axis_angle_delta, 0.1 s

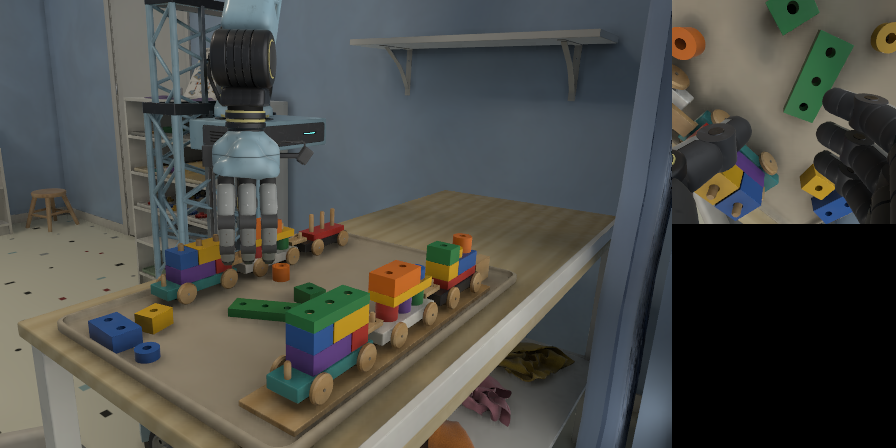R 545 -496 114, 1 -2 -100, 70 -71 2, 54, tips 0 -40 176, 30 39 178, 0 38 178, -30 39 178. Base. Camera 1096 -1062 357, -54 80 -26, 82 57 2

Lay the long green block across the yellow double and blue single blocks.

position: 3.4 -0.9 -3.1; rotation: -0.01 -0.02 -1.00 15.9; gripper: 5.5; thumb: 0.0 -0.1 0.0; index: 0.0 -0.2 0.0; middle: 0.0 0.0 -0.1; ring: 0.0 -0.2 0.0
base: 0.0 0.0 0.0
